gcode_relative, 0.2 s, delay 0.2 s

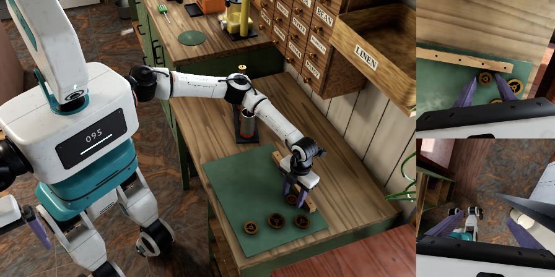R 300 -310 396, -1 0 -100, -22 -97 0, 128. L 525 465 34, 0 1 -100, 99 -11 0, 55. Base. Camera 852 -265 1128, -49 48 -72, 71 70 -2

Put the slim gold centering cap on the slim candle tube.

T2 G91 G1 X0.1 Y-0.2 Z-0.4 A0.0 B0.0 C0.0 S33.6
